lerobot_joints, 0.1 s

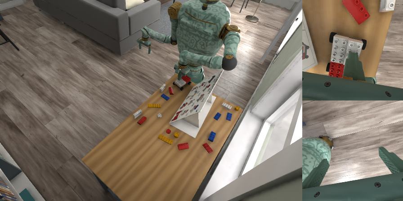R joints -5 -3 56 122 140 139 73, 194 -472 681, 1 0 -100, 5 -100 0, 110. L joints 100 30 -108 117 -126 88 58, 411 98 815, 0 0 -100, -9 -100 0, 0. Torso joints 247. Base. Camera 1325 555 1741, -50 -39 -78, -67 74 6
{"right_j1.pos": -5.2, "right_j2.pos": -2.9, "right_j3.pos": 55.7, "right_j4.pos": 121.7, "right_j5.pos": 139.9, "right_j6.pos": 139.4, "right_j7.pos": 73.4, "right_grip.pos": 100, "left_j1.pos": 100.3, "left_j2.pos": 29.7, "left_j3.pos": -108.3, "left_j4.pos": 117.3, "left_j5.pos": -126.0, "left_j6.pos": 88.0, "left_j7.pos": 58.4, "left_grip.pos": 0, "t1.pos": 247.0, "forward.pos": 0.0, "left.pos": 0.0, "turn_left.pos": 0.0}

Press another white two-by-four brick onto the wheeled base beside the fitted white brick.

{"right_j1.pos": -5.2, "right_j2.pos": -2.9, "right_j3.pos": 55.7, "right_j4.pos": 121.7, "right_j5.pos": 139.9, "right_j6.pos": 139.4, "right_j7.pos": 73.4, "right_grip.pos": 100, "left_j1.pos": 99.6, "left_j2.pos": 29.5, "left_j3.pos": -108.6, "left_j4.pos": 117.0, "left_j5.pos": -126.7, "left_j6.pos": 87.5, "left_j7.pos": 58.7, "left_grip.pos": 0, "t1.pos": 247.0, "forward.pos": 0.0, "left.pos": 0.0, "turn_left.pos": 0.0}
